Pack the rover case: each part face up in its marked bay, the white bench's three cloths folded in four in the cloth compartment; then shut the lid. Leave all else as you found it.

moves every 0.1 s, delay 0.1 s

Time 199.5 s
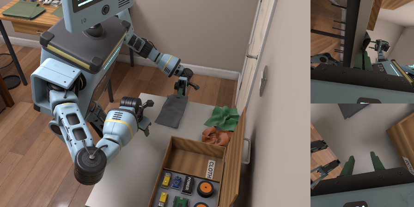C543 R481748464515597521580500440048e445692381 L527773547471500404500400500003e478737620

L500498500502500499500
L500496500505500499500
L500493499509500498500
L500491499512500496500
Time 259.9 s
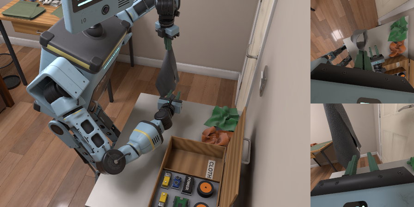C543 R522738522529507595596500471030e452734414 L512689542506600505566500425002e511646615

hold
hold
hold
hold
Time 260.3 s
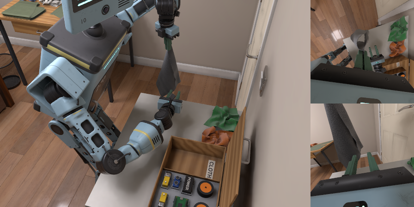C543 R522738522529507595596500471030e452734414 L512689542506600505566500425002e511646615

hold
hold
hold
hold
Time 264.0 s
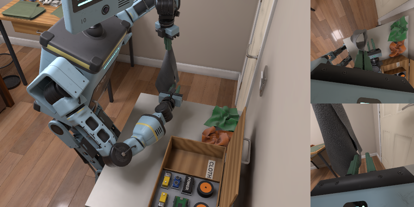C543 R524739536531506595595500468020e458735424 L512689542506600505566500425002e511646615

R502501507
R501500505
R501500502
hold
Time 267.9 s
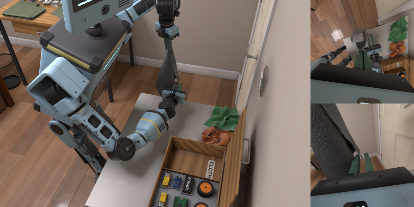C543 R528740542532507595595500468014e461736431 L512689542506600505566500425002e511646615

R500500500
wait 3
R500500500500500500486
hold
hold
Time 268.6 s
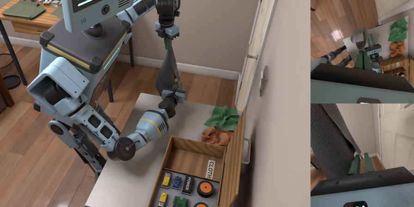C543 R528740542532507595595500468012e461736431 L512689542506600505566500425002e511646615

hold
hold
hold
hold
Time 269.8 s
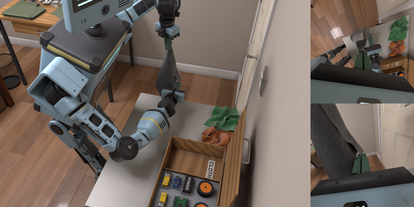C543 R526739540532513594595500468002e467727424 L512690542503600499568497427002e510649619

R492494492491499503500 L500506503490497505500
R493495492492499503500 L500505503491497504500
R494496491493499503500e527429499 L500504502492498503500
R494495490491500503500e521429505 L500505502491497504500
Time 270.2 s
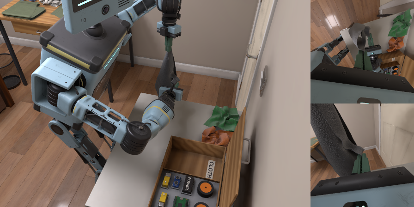C543 R523737537530526592595500469002e481696419 L513692544496599485571492430002e506655627

R493494487489500503500e515430509 L500506503488496506500
R492494486487499504500 L500507504486496506500
R491494486487499504500 L501507504486496506500
R491492487488500504500 L501506503487496506500
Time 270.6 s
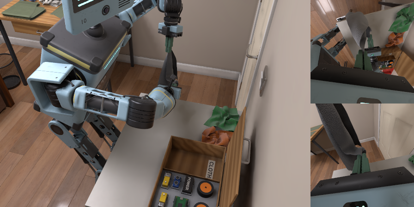C543 R520734531528543586595500469002e485667423 L513695545489593465577486437002e499663636

R491493486488500504500 L501507503487496506500
R491493486487499504500 L500507503486496506500
R491493486487499504500 L501506504486495506500
R490492487487500504500 L501506504487496507500
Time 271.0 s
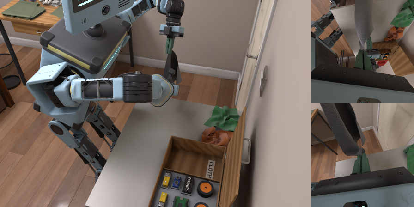C543 R516731524525560576595500469002e482647428 L513698546483583446582481446002e490669644

R490492487487500504500 L500506503487496507500
R490492488487499504500 L499507502487497507500
R490491489487499504500 L498507502487497508500
R490491490487499505500 L499507502487497509500
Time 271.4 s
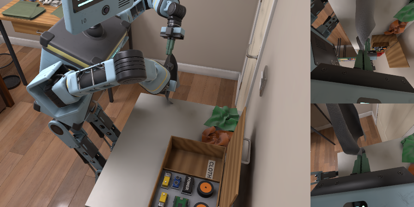C543 R511727519520575562595499469002e476631435 L512701548478568430587481454002e482674649

R490491490487500505500 L499507502487498509500
R490491489486500504500e488481509 L499507501488498509500
R490491489486499504500 L498507502488498509500
R490490489487499504500 L498507502488498509500
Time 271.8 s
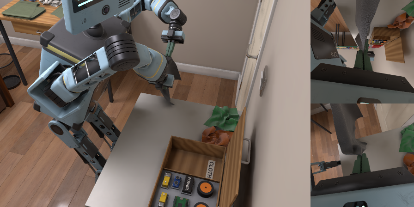C543 R507723514515588545595500470002e471623439 L512704548472550418591486460002e477676652

R490490489487499504500e493491501 L499507502487498509500
R490490489486500504500e496495499 L498506502487498508500
R491490489487500504500e497497500 L499506502488498508500
R491491490488499504500e498498501 L499505502490498507500
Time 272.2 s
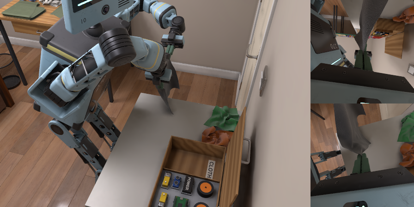C543 R502719509509596527595499470002e468620439 L511707549469529409593491465002e474677653

R492493491490499504500e500500501 L500503502494498505500
R493494493491500503500e500500501 L500502501
R495495494493500502500e500500501
hold
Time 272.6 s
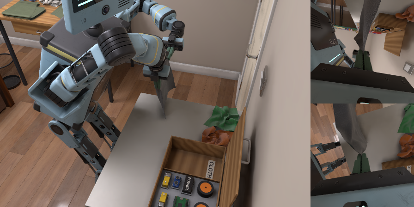C543 R499716505504599514596500471002e468620440 L511708550470523407594493468002e474677653

hold
hold
hold
hold
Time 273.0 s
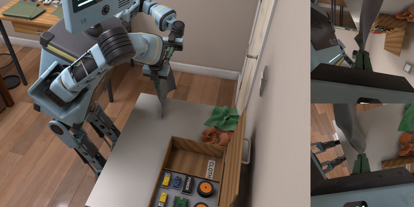C543 R499716505504599513596500471002e468620440 L511708550470523407594493468002e474677653

hold
hold
hold
hold
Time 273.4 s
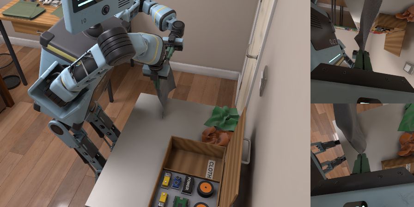C543 R499716505504599513596500471002e468620440 L511708550470523408594493468002e474677653

hold
hold
hold
hold
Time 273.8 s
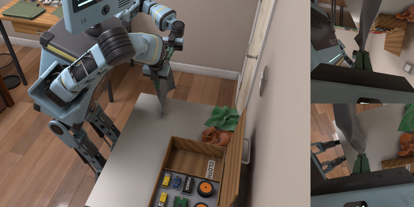C543 R499716505504599513596500471002e468620440 L511708550470523408594493468002e474677653

hold
hold
hold
hold
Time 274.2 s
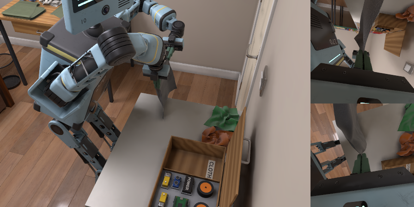C543 R499716505504599513596500471002e468620440 L511708550470523408594493468002e474677653

hold
hold
hold
hold
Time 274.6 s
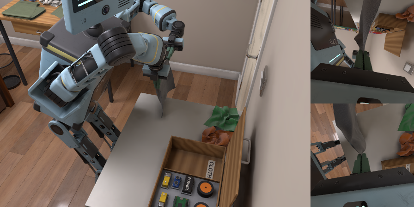C543 R499716505504599513596500471002e468620440 L511708550470523408594493468002e474677653

hold
hold
hold
hold
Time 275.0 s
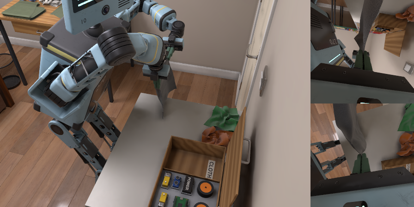C543 R499716505504599513596500471002e468620440 L511708550470523408594493468002e474677653

Le501501500
Le501501500
Le501500499
Le501500499
Le501501499
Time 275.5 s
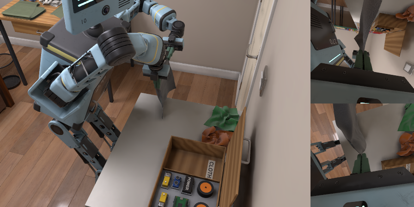C543 R499716505504599513596500471002e468620440 L511708550470523408594493467002e474677653

Le501501499
Le500501500
Le500501499
Le500500499
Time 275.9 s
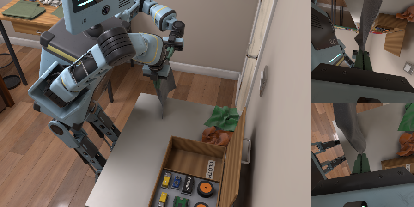C543 R499716505504599513596500471002e468620440 L511708550470523408594493467002e474678653

Le501500500
Le501500499
hold
hold
hold
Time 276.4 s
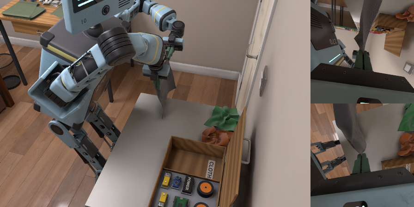C543 R499716505504599513596500471002e468620440 L511708550470523408594493467002e474678653

Re502503497
Re508512488
Re513521481
Re515527479
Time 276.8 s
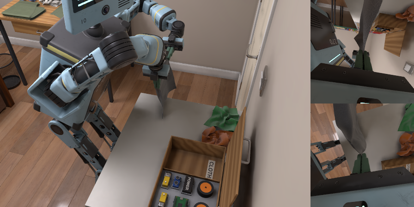C543 R499716505504599513596500471002e471625435 L511708550470523408594493468002e474678653

R500501500e515529481
Re514530483
Re514534483
Re513535486
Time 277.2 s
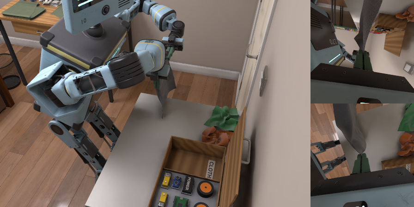C543 R499716505504599513596500471002e478638427 L511708550470523408594493468002e474678653

Re512536489
Re512536491
Re510538494 L500499500499500500500
Re509539496
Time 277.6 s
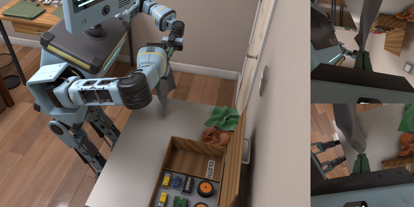C543 R499716505504599513596500471002e482654422 L511708550470523407594493468002e474678653

Re508540499
Re505527501
L500500500
hold
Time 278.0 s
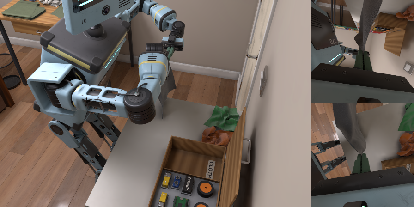C543 R499716505504599513596500471002e484666422 L511708550470522407594493468002e474678653

hold
hold
hold
R501499499499500500500 L502501499502500500500
R503498498 L504501499503500500500
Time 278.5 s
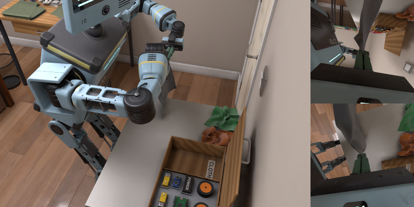C543 R499716505504599513596500471002e484666422 L511708549470524408594493467002e474678653

R507498496498500501500 L508501498505499500500
R510497494497500502500 L511503496507499499500
R511496493496500501500 L514503495508498499500
R512496493496500501500 L515503495509498500500
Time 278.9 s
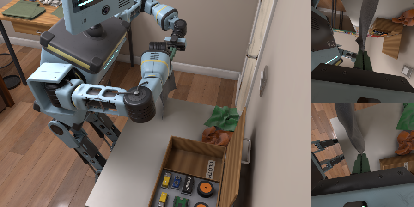C543 R503714503502600508596500471002e485664423 L516709548471532410595496468002e478677651

R512496493496500501500e502498502 L514503495509498499500e514493494
R512496493496500501500e501495505 L514504496509498499500
R512495493496499501500e500493503 L515503496510498499500
R511496493496500501500 L512503496508498499500
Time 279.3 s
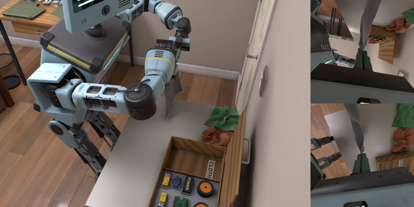C543 R508712500501600503596500471002e485662424 L522711546474545415595499470002e484674648

R507498495 L508503497506499500500
R504498498499500500500 L506501498504499500500
hold
R501500500
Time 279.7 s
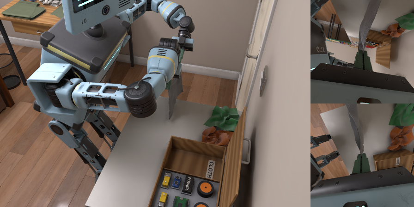C543 R510711498500600500596500471002e485662425 L525712545475550417596500472002e486673647

hold
R500500500
hold
hold
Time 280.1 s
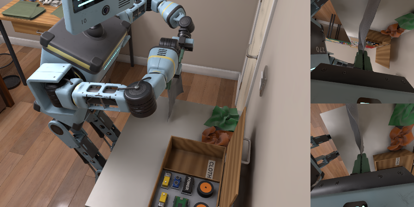C543 R511711498500600500596500471002e485662425 L525712545475550417596500471002e486673647

hold
hold
Le499505499
hold
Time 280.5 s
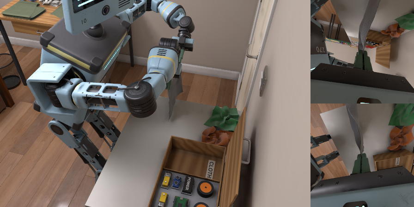C543 R511711498500600500596500471002e485662425 L525712545475550417596500471002e486674647

Le499507500
hold
Le499508499
hold
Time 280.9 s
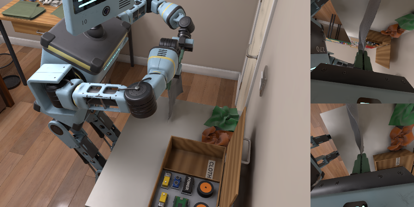C543 R511711498500600500596500471002e485662425 L525712545475550417596500471002e486676647

Le499508499
hold
Le500507499
hold
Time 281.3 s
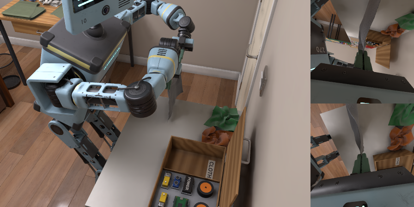C543 R511711498500600500596500471002e485661425 L525712545475550417596500471002e486679647

Le500508499
Le500509499
Le500509499
Le499511499
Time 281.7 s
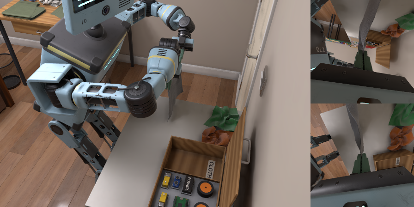C543 R511711498500600500596500471002e485662425 L525712545475550417596500471002e486683647

L500500500
Le499510499
hold
Le500513498
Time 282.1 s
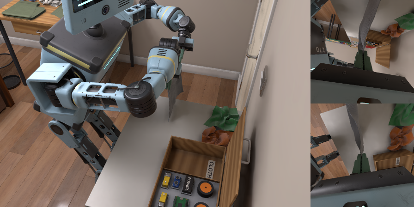C543 R511712498500600500596500471002e485662425 L525712545475550417596500471002e485687646

Le500516497
Le500517496
Le499518496
Le500520494
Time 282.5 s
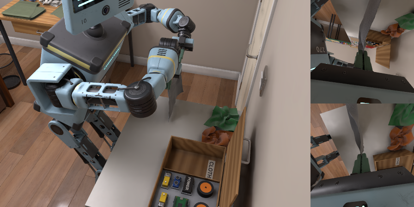C543 R511711498500600500596500471002e485661425 L525711545475550417596500471002e485695645

Le500523493
Le500526491
Le501528488
L500500500500501500500e501529486
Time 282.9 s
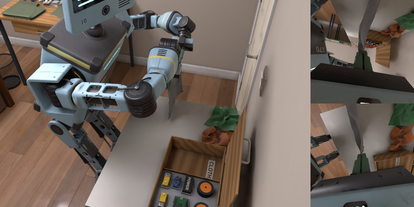C543 R511711498500600500596500471002e485662425 L525712545475550417596500471002e485703643

Le501531483
Le501531481
Le502531478
Le502530476
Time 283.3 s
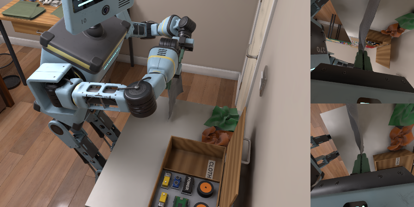C543 R511711498500600500596500471002e485662425 L525712545475550417596500471002e485716635

Le502521482
hold
hold
hold
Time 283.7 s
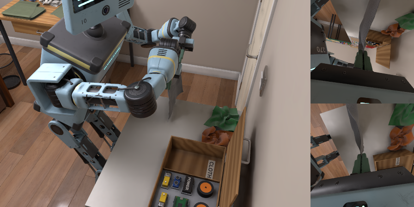C543 R511711498500600500596500471002e485662425 L525712545475550417596500471002e486725628

hold
hold
R499500500 L499500501498499501500
R497500501 L497500502496499501500
R494500501 L494500502493500502500
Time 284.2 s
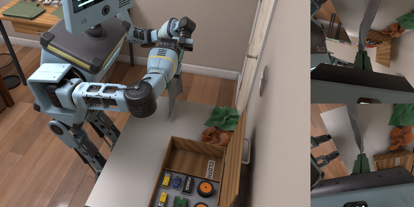C543 R510711498500600500596500471002e485662425 L524712545475548416596500472002e484726629

R492500501 L493500503491500503500
R492501501 L493499504489500503500
R491501502499499500500 L492499504488500504500
R491501502 L491499504488500504500
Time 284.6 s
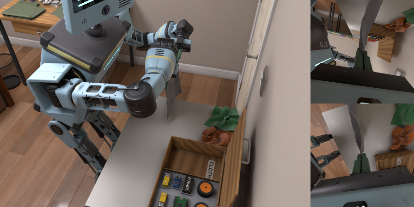C543 R506712499500600500596500471002e485662425 L521711547473532409596500472002e477732628

R490501501 L491499504488500503500
R490500501 L491499504488500503500
R491500501 L492499504488500504500
R492500502 L492499505489500504500
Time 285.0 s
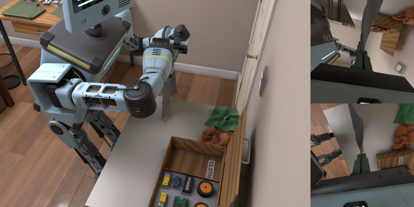C543 R502712499500600499596500472002e485661424 L517711549472513405596500472002e468738625

R492501502 L493500504490500503500
R494501501 L495500503492501502500
R496500500 L497499502495501501500e494508492
L498500501498500501500
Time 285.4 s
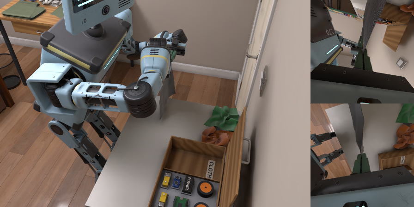C543 R500712500500600499596500472002e485661424 L515710550471501404596500471002e464741623

hold
L500500500
hold
hold
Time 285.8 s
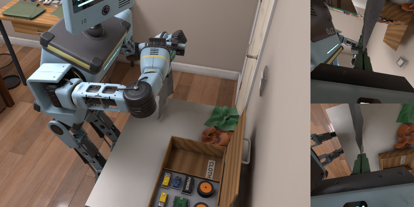C543 R499712500500600499596500472002e485661424 L514711550471500404596501471002e463743621

hold
hold
hold
hold
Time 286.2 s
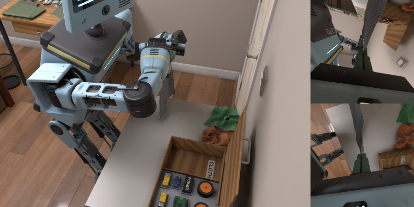C543 R499712500500600499596500472002e485661424 L514711550471500404596501471002e463743621

hold
hold
hold
hold
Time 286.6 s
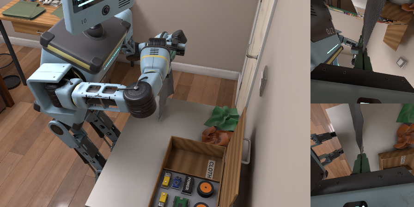C543 R499712500500600499596500472002e485661424 L514711550471500404596501471002e463743621

hold
hold
hold
hold
hold
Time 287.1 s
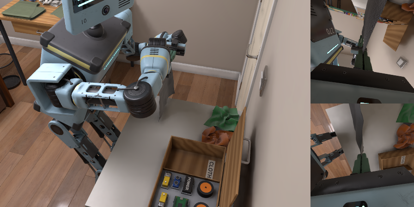C543 R499712500500600499596500472002e485661424 L514711550471500404596501471002e463743621

hold
R501503500 L501502499
R503506499501500500500 L504506499
R507511497 L508510498500500502500
R511514495 L511512496501500504500
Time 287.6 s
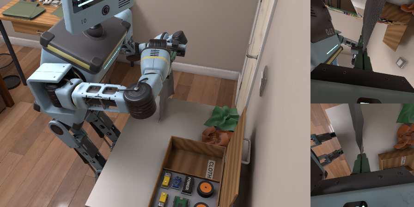C543 R501715499500600500596500472002e485663424 L516713550471500404596502471002e464743620

R514515495 L514514496501500505500
R516515495e500506498 L516515496501500505500
R517515495 L517515495501500505500
R517514495 L516515495502500504500
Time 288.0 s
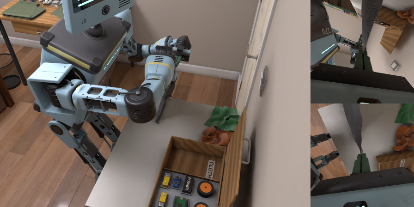C543 R508721497500600500596500472002e485667423 L523719548471499404595509471002e468743618

R516515495 L516515495502499503500
R516515496 L516514495501499503500
R516515496 L516514495501500503500
R517515495 L517515495501500503500
